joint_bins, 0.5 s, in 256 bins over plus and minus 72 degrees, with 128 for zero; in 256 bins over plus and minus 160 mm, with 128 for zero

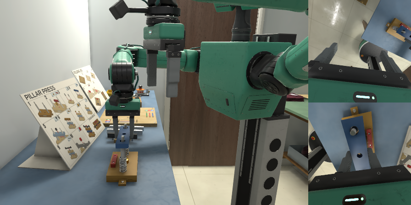R joints 94 5 -96 84 -84 85 5, 562 92 131, -2 -1 -100, 96 -29 -2, 40. L joints 136 58 -119 100 114 -97 38, 539 375 348, 0 0 -100, 0 -100 0, 110. Torso joints 628. Base. Camera 707 829 431, -31 -92 -24, -95 32 2

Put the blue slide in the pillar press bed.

127 128 127 127 127 127 128 69 128 128 128 128 128 128 128 255 128 128 128 128
